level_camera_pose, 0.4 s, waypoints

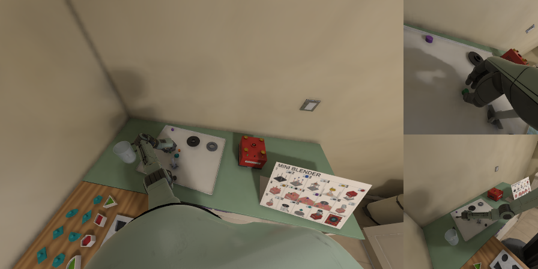R -247 850 578, 5 100 3, 86 -6 50, 22, tips 20 36 149, 31 77 150, 8 76 150, -14 48 79. Base. Head -29 49. Camera 893, 0 76 65, 100 0 0
R438713394505600503586494550022t500500500i500500500m500500500r500500500 B500500500 E500500

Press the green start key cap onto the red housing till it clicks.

R438717394505600503586494550022
